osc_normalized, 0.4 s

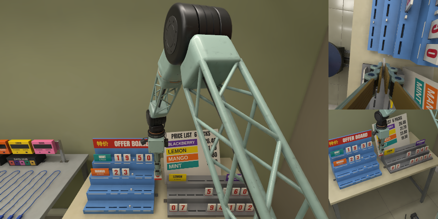R 763 247 227, -1 -1 -100, 100 0 -1, 4. Base. Camera 73 210 857, 94 0 -34, 0 -100 0

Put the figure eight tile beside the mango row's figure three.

[0.211, 0.504, 0.043, 0.000, 0.000, 0.000, 1.00, 0.000, 0.000, 0.000]
